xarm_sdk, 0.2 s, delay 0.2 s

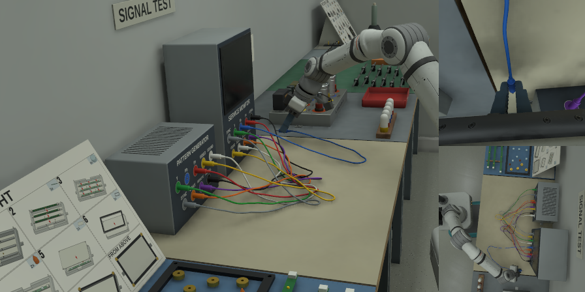R 576 -507 44, 50 -8 -86, 16 99 0, 11. Camera 380 1316 631, 21 -92 -33, -98 -20 -7
arm.set_servo_cartesian([575.9, -506.9, 44.5, -179.9, 30.6, 170.7])
arm.set_gripper_position(84)

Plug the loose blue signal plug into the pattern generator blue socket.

arm.set_servo_cartesian([586.3, -454.5, 122.5, -179.9, 30.6, 170.8])
arm.set_gripper_position(0)
